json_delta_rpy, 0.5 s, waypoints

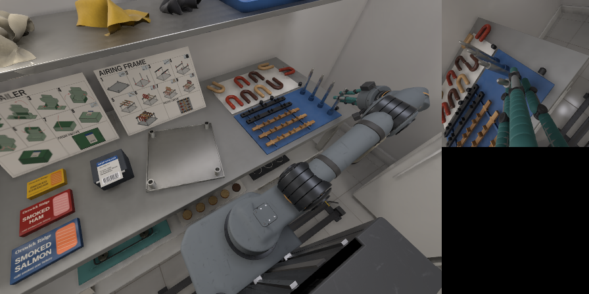R 331 -726 110, 78 -25 -57, -31 -95 0, 26. Base. Camera 4 132 667, 51 -30 -81, -50 -87 0

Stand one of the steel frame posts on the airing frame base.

{"arm": {"position": {"x": 0.4, "y": 0.2, "z": 7.9}, "grip": 0.11}, "base": {"forward": 0.0, "left": 0.2, "turn_left": 0.0}}
